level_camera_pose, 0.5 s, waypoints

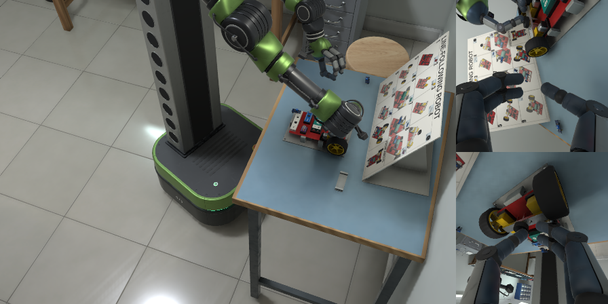R 271 1177 979, -15 90 42, -77 16 -62, 12, tips 0 -15 146, 12 14 147, -12 15 146. L 301 1159 1167, 43 39 -81, -19 92 34, 23, tips 0 21 130, 12 -19 131, -12 -19 131. Base. Camera 2059, -4 80 60, 100 5 0
R568794495485590542423516438012t500500500i500500500m500500500 L575790542543539419481592534023t500500500i500500500m500500500 B500500500

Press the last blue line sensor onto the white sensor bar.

R567795495485590541423516438014t500498501m500500499 L585790548523551417535575556024t500499500
